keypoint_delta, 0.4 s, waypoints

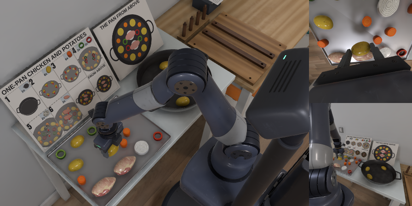R -146 1129 564, -1 100 0, 51 0 86, 58. Base. Camera 2072, 1 83 56, 100 -1 0

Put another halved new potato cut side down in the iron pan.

R615484609509500501491499500 B500500500
